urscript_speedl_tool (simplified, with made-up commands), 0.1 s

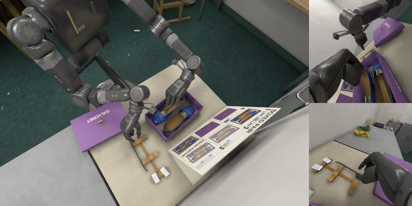R -79 806 187, 22 88 -41, -75 -12 -65, 6, tips 15 32 125, 15 62 126, 7 43 74, -10 40 66, -21 39 59. L 83 776 354, -16 88 -44, 69 42 59, 0, tips 21 -44 80, 18 -48 125, 6 -44 74, -10 -40 66, -23 -39 60. Base. Camera 902, 1 91 42, 100 -1 0

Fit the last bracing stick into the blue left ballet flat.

right: speedl(in_tool([0.013, 0.061, 0.084, -0.13, 0.08, 0.71]), a=5)
right: rq_move(240)
right: set_thumb([0.000, 0.000, 0.000])
right: set_index([0.000, 0.000, 0.000])
right: set_middle([0.000, 0.000, 0.000])
right: set_ring([0.000, 0.000, 0.000])
right: set_little([0.000, 0.000, 0.000])
left: speedl(in_tool([0.000, 0.000, 0.000, 0.00, 0.00, 0.00]), a=5)
left: rq_move(255)
left: set_thumb([0.000, 0.000, 0.000])
left: set_index([0.000, 0.000, 0.000])
left: set_middle([0.000, 0.000, 0.000])
left: set_ring([0.000, 0.000, 0.000])
left: set_little([0.000, 0.000, 0.000])
set_base([0.000, 0.000, 0.00])
